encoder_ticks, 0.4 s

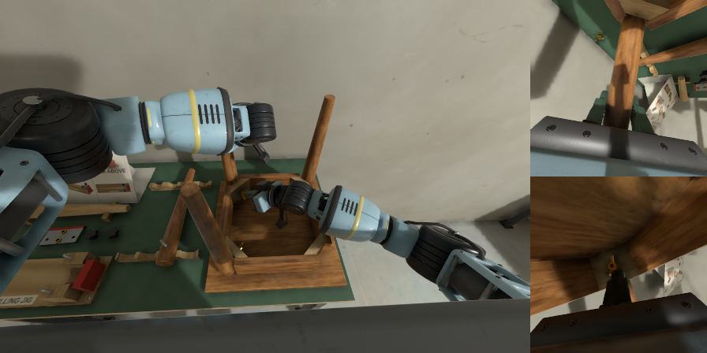R joints 68 24 -71 93 38 -35 28, 552 36 93, 50 66 -56, -70 69 18, 0. L joints 118 6 -108 77 56 -97 117, 631 104 249, 53 53 -66, -71 70 0, 37. Torso joints 444. Base. Camera 169 -3 614, 66 -3 -75, -5 -100 0
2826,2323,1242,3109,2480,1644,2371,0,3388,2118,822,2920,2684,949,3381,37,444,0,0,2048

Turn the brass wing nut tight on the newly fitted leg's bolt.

2783,2269,1279,3110,2324,1571,2354,0,3381,2117,822,2916,2689,956,3381,27,443,0,0,2048
